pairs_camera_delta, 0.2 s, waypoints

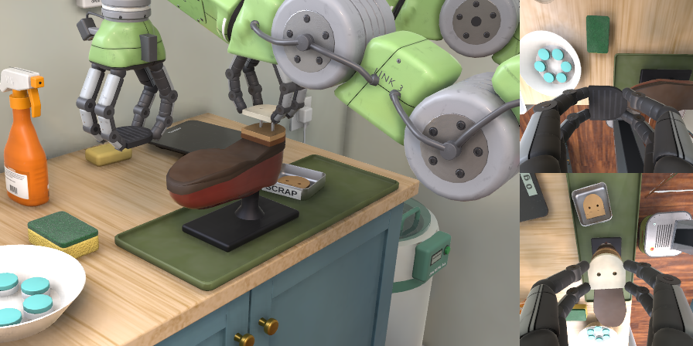R 9 -103 1133, -5 92 38, 76 28 -59, 48, tips 19 -31 146, 18 32 146, -18 36 146, -18 -33 147. L -171 -54 960, -5 92 38, 66 -26 71, 43, tips 19 29 146, 18 -30 146, -18 -30 146, -18 29 146. Base. Camera 530, 5 -92 -38

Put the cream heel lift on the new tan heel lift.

R: position x=+0 y=+0 z=+0 rotation rx=+0.1 ry=+0.1 rz=-0.1 grip=-15 thumb thumb_x=+0 thumb_y=+5 thumb_z=-1 index index_x=+0 index_y=-11 index_z=-2 middle middle_x=+0 middle_y=-9 middle_z=-1 ring ring_x=+0 ring_y=+11 ring_z=-2 | L: position x=+0 y=+0 z=+0 grip=-15 thumb thumb_x=-2 thumb_y=-35 thumb_z=-15 index index_x=+7 index_y=+52 index_z=-31 middle middle_x=+7 middle_y=+52 middle_z=-31 ring ring_x=+7 ring_y=-51 ring_z=-30 | base forward=+0 left=+0 turn_left=+0.0
